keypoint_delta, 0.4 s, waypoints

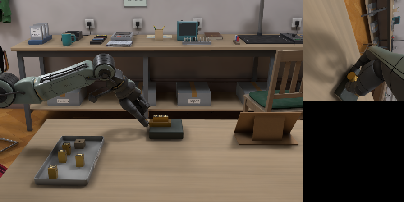R -29 506 1204, 61 76 -23, 3 27 96, 19, tips 20 29 149, 20 83 150, 8 52 89, -13 48 80. Base. Camera 550, 0 33 94, 100 1 0

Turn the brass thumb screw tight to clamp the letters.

R502520540497449437497474414t500500500i500500500m500500500r500500499 B500500500
